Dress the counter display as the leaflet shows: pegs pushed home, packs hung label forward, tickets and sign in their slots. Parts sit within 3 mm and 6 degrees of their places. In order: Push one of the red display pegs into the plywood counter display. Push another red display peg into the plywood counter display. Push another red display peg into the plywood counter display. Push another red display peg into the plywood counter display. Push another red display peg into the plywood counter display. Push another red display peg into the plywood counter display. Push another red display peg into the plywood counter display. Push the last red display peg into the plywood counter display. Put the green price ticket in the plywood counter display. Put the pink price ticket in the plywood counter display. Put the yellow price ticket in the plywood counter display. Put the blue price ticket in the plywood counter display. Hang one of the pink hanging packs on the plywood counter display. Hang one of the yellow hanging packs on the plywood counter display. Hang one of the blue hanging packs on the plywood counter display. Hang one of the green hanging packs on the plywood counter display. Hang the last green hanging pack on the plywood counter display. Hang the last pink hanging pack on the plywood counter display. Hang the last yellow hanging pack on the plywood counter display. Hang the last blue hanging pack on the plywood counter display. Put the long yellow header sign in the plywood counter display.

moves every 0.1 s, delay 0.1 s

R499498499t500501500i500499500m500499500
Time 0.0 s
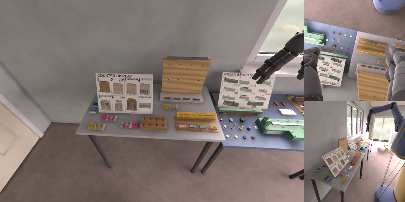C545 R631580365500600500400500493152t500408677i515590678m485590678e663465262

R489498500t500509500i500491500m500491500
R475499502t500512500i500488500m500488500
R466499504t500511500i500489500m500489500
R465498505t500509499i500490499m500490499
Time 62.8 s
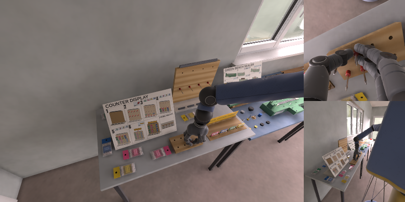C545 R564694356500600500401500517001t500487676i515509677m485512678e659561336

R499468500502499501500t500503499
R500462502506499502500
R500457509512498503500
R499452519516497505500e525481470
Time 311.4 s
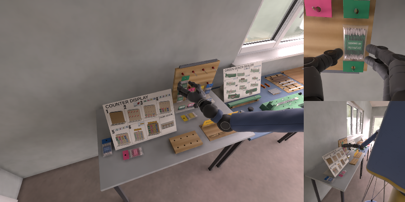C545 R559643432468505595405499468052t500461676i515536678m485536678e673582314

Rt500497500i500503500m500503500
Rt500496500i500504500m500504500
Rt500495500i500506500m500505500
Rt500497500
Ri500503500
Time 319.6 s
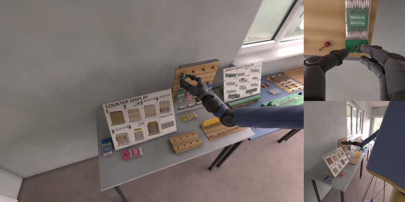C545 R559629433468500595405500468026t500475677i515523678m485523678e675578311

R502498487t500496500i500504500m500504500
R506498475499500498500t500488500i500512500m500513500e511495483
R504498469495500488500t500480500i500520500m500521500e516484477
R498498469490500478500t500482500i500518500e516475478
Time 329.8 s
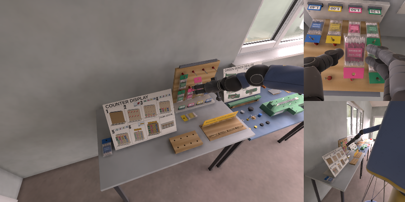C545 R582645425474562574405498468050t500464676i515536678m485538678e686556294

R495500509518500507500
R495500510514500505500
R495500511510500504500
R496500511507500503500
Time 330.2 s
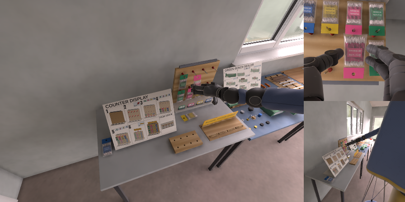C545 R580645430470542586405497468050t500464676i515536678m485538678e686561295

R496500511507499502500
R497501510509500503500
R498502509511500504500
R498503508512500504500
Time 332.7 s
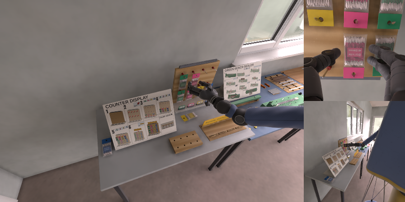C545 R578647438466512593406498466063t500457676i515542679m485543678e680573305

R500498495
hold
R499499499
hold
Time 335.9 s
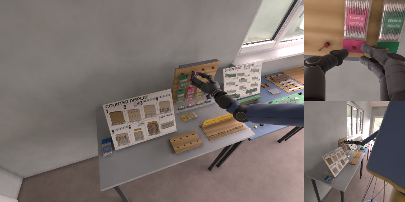C545 R578630439467501594406501467026t500475677i515523678m485524678e681571303

hold
hold
hold
hold
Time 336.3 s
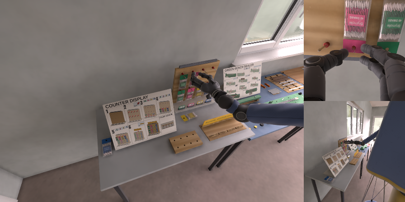C545 R578630439467501594406501467026t500475677i515523678m485524678e681571303

R499497498
hold
hold
hold
R502498487t500494500i500506500m500506500
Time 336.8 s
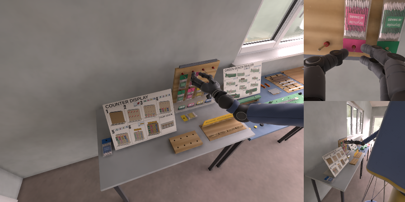C545 R578629439467501594406501467026t500475677i515523678m485524678e681571303

R506499477500500498500t500486500i500515500m500514500
R505500476496500489500t500478500i500522500m500522500e512488478
R501503481491499480500t500479500i500522500m500522500e512480478
R496510485488497473500e510477482
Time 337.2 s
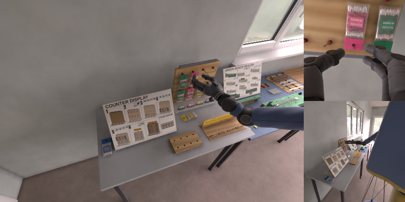C545 R580630431468508594406509467057t500459677i515539678m485539678e686566295

R494518487486495469500
R492523488485493468500
R492527487484491469500
R491528487483489470500
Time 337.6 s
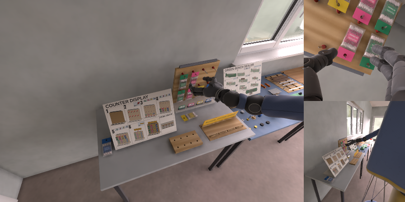C545 R578640426472540587421542455078t500449677i515550678m485550678e686558295

R492528487482488471500e485477533
R492527488482486472500e478473540
R492527488482484474500
R492528487480482475500
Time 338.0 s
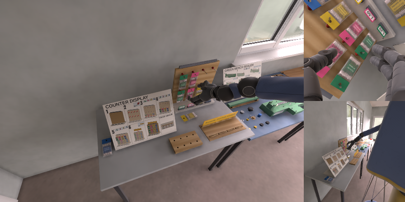C545 R575654420479569569453555431078t500449677i515550678m485550678e679549310

R491526487480481476500
R490526486479480478500
R490527486478479480500e453479554
R491528488478478482500e453492551
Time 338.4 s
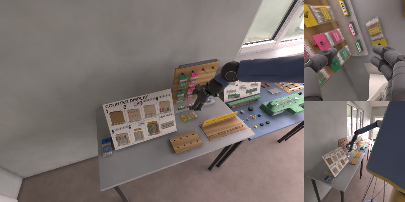C545 R572666414490591541494541409079t500449677i515550678m485550678e662540331

R491527490478478484500e454505547
R493526492478479487500
R494523496481481490500
R496518498488488494500
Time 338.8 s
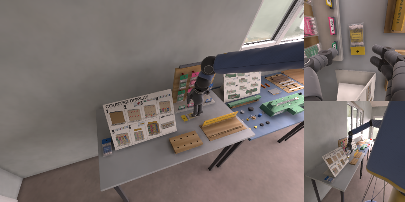C545 R570678409502599510530509405079t500449677i515550678m485550678e644541348

R497514498494495498500
R499506498
R499501499
hold
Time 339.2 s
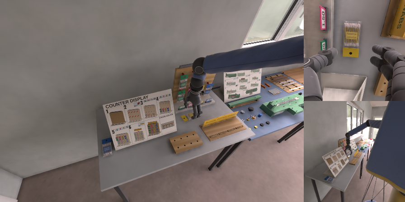C545 R570683409504600502538500407079t500449677i515550678m485550678e641543351

hold
hold
hold
Rt500501500i500499500m500499500
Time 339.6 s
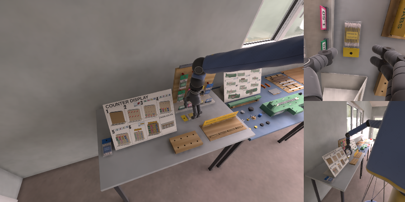C545 R570684409504600502538500407079t500449677i515550678m485550678e640543351

Rt500504500i500497500m500497500
Rt500503500
Ri500498500m500498500
Rt500505500i500496500m500496500
Rt500501500i500499500m500499500
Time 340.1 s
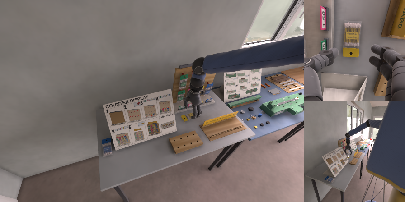C545 R570684409504600502538500407072t500452677i515547678m485547678e640543351

Rt500504500i500496500m500497500
Rt500499500i500499500m500499500
R505501503
R515506510t500499500
R517514511e508521496
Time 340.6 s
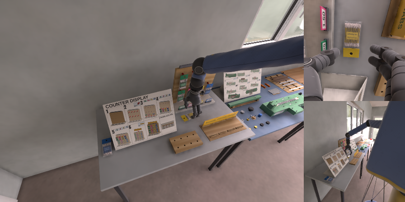C545 R572684410504600502538500407069t500454677i515545678m485545678e641544351

R512521507e505529498
R506524502
R501524500
R499520499
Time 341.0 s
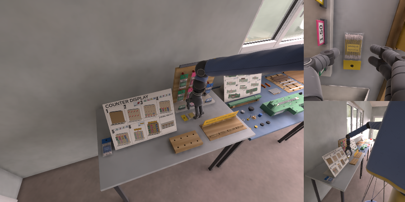C545 R576693413504600501538500407069t500454677i515545678m485545678e642552350

R499514499
R500507499
hold
hold
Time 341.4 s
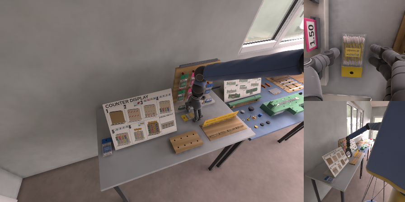C545 R577699413504600501538500407069t500454677i515545678m485545678e641555351

hold
Rt500505500i500495500m500495500
hold
Rt500505500i500495500
R499500500t500505500i500495500
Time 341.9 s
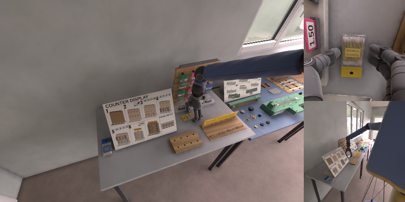C545 R577699413504600501538499407063t500457677i515541678m485544678e641555351

Rt500505500i500495500m500495501
Rt500505500i500495500
Rt500505500i500494500
Rt500500499i500499500m500495500
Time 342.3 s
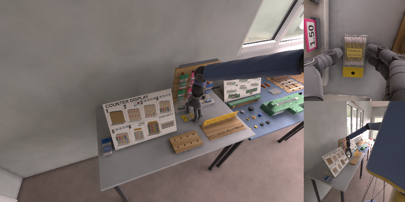C545 R577699414504600501538499407056t500462677i515538679m485543678e641555351

Rt500499500m500495500
hold
hold
hold
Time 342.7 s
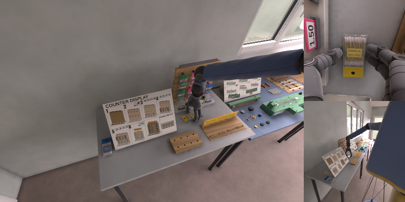C545 R577699414504600501538499407056t500461677i515537678m485542678e641555352

hold
Rt500502499i500498499m500499499
Rt500505499i500495499m500496499
Rt500508498i500493498m500494499
R500493499502502500500t500508499i500493499m500493500
R500480499503504500500i500493499
R502467499505511502500t500508499i500491499m500496500
R507460500509521505500e533488473
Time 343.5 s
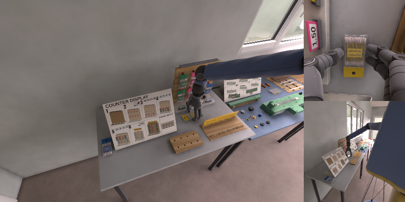C545 R577694413504600504533502406051t500463676i515537678m485538678e645552347

R514459501512528508500m500496499e541491464
R519457503513531510500i500491498e544495458
R522460504512531512500e543499455
R523462505512531513500e540500454
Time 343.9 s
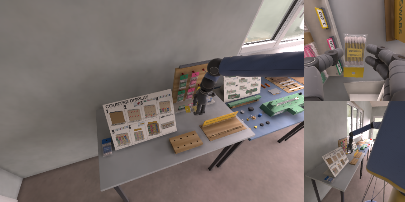C545 R583677415497598521490521403051t500463677i515536678m485537678e664550330

R522462505511530515500
R522463504511529516500
R522464505510528518500
R522463507509528520500
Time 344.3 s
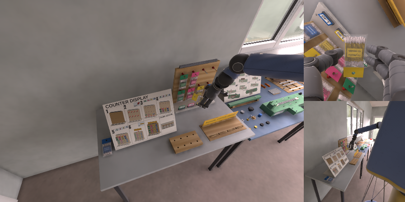C545 R593661418489591540444528422051t500463677i515536678m485537677e679551309

R521464508509527521500
R519467510508526522500e521506459
R513474510507523521500e515504467
R505483510506519518500
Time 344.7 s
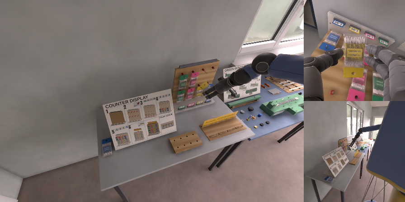C545 R602647423482581556412512455051t500463677i515536678m485537677e687553293

R501492508505512513500
R498497506503505506500
R498499503
hold
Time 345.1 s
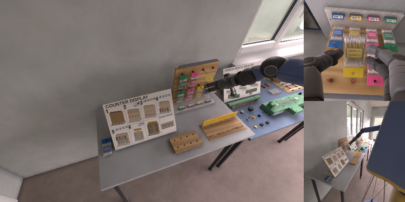C545 R603644427479574564405500469051t500463677i515536678m485537677e688554290

hold
hold
R496500503510500504500
R494501508519500507500
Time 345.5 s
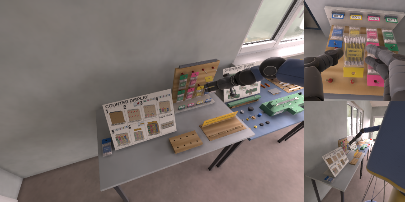C545 R602644428478573565405500469051t500463677i515536678m485537677e689556288

R496502508522500508500
R495501508523499509500
R495502508523499509500
R495502509520500507500
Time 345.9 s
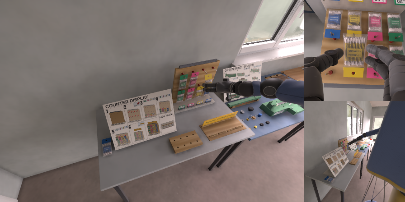C545 R600645433471547583405499468051t500463677i515536678m485537677e691563283

R495501510516500506500
R495501511511500504500e494509515
R496500511507500502500
R496499512507500502500
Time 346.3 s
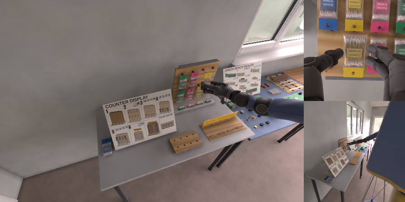C545 R599646438469528591405498468051t500463677i515536678m485537677e688567288

R496501510509500503500
R498502510511500504500
R498503509512500504500
R499502507510501503500
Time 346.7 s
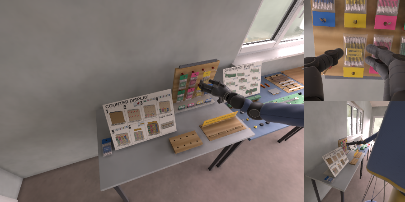C545 R598646443467515593406498467051t500463677i515536678m485537677e685573295

R498501504508501502500
R496500501507500502500
R495501499505500502500
R497500499503500501500
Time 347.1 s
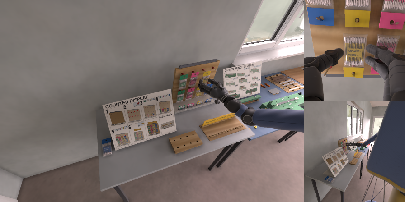C545 R597647445467503594406499467051t500463677i515536678m485537677e682578299

hold
hold
hold
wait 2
R498498500
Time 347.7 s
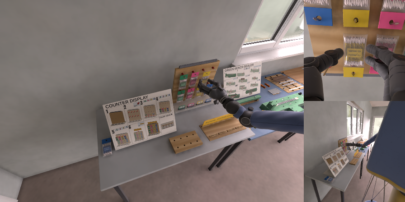C545 R597648445467501594406499467051t500463677i515536678m485537677e682579299

hold
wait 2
Rt500504499i500496499m500498499
Rt500499500i500499500m500499500
Rt500498500i500501500m500502500
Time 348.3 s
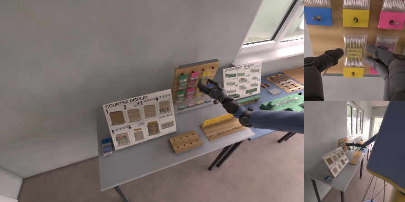C545 R597648445467501594406499467053t500462677i515537678m485537677e682579299

Rt500497500i500503500m500503500
Rt500497500i500504500m500504500
Rt500495500i500506500m500505500
Ri500504500m500502501
Rm500501501
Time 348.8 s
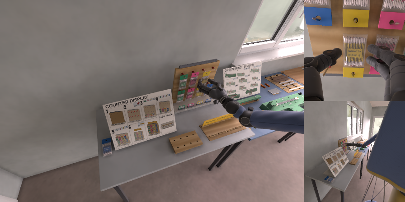C545 R597648445467501594406499467061t500458677i515541678m485542677e682579299

hold
hold
R500499498
R501499495
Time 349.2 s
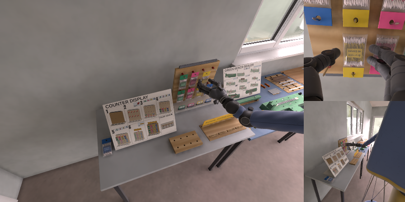C545 R597648445467501594406499467064t500456677i515542678m485542678e682579299

R501498494
hold
hold
hold
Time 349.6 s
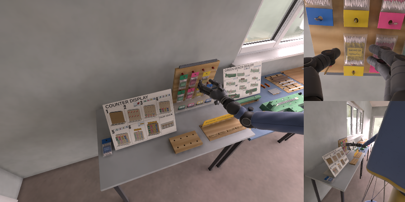C545 R597648444467501594406499467064t500456677i515542678m485542678e682578298

R500496494t500509500i500491500m500491500
R502492490t500512500i500488500m500488500
R502486491t500512500i500488500m500488500e504493494
R500481496t500512500i500487500m500487500
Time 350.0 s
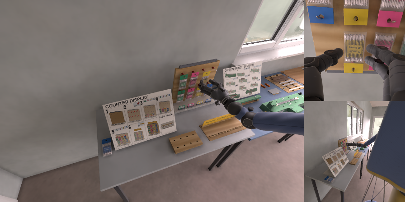C545 R598645441467501594406499467044t500466677i515533678m485532678e684576296

R498480499t500503499i500497499m500498499
R498481499501500499500t500506499i500495499m500495499
R499480499t500501500i500499500m500499500
R500480499t500504500i500496500m500496500
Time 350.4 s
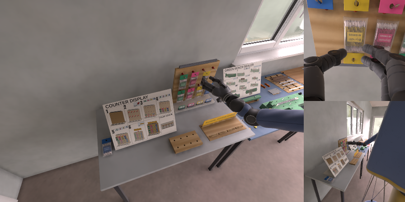C545 R598637441467501595405500467031t500473676i515526678m485526678e686573293

R499480499t500502500i500498500m500498500
R499481499
R498486502t500505499i500497499m500497499
R497491504t500501500i500499500m500499500
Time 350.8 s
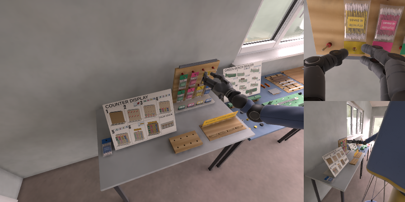C545 R598630442467501595405500467026t500475676i515524678m485524678e687571291

R497495505501500500500t500503499i500497499m500497499
R497498504t500498501i500500501m500500501
R497499503
R497498504
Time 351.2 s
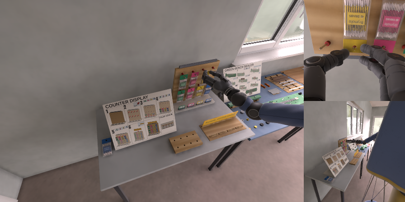C545 R597629444467500595405500467024t500476676i515523678m485523678e686571292

R497498504e497499507
R497498504
R498498503
hold
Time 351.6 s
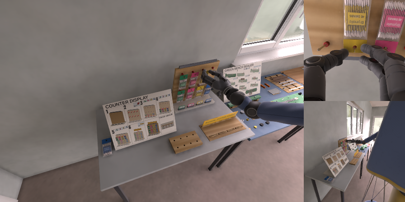C545 R597630446467500595405500467025t500475677i515523678m485523678e685571294

R499498499
hold
R499497497
R500498496
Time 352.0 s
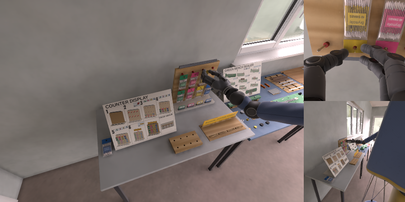C545 R597629446467500595405500467025t500475677i515523678m485523678e685571294

R500498496
hold
hold
hold
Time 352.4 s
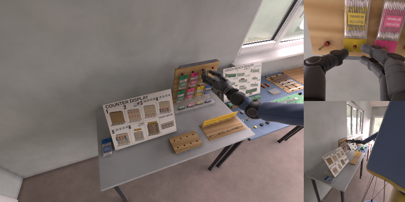C545 R597629445467500595405500467025t500475677i515523678m485523678e686571294

hold
R503498487t500498500i500502500m500502500
R505498475499500498500t500489500i500511500m500511500
R499498471495500488500t500481500i500519500m500519500
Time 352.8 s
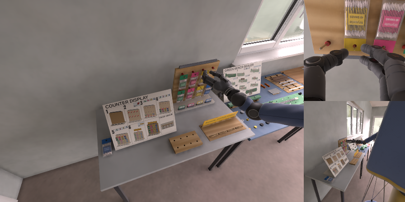C545 R598630440468501595405501468030t500473677i515526678m485526678e688570289

R487498472490500477500t500475500i500524500m500524500
R468499470487499472500t500473500i500527500m500527500
R452501467486497472500t500473500i500528500m500528500e501484501
R444503467487496475500t500473499i500528499m500528499e495487517
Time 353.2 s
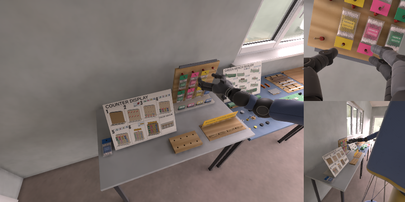C545 R586631428472528592412530464091t500442677i515556679m485555679e690564284

R443503468489496478500i500521499m500521499e491488528
R443503467489495481500i500512499
R443502468489495483500t500495500
R448501470490495485500
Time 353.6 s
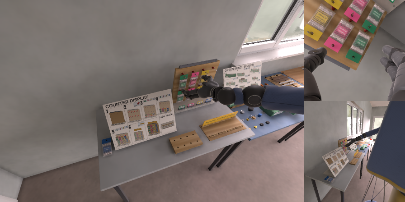C545 R562633414477549584426547452130t500423676i515576678m485576678e684559300

R453500473491495487500t500499500e468478555
R457500475492495488500e463474558
R461500476492496489500e457474558
R463500476492496490500e454477557
